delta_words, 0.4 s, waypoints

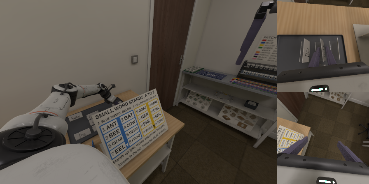R 348 65 259, 27 91 31, 75 0 -66, 128. L -151 551 692, 47 85 23, 68 -19 -71, 24. Base. Camera 586, 0 50 87, 100 0 0

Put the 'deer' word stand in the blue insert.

L right 0 tipaway 0 close 24 B500500500
